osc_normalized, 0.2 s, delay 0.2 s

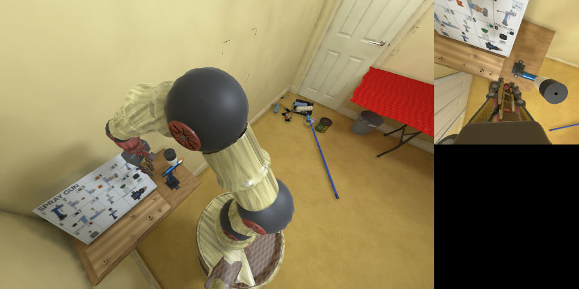R 475 64 300, 0 1 -100, 29 -96 -1, 11. Base. Camera 21 134 951, 37 -47 -80, -78 -62 0

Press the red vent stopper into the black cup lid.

[0.025, -0.281, 0.076, -0.006, 0.010, -0.127, 0.90, 0.000, 0.000, 0.000]
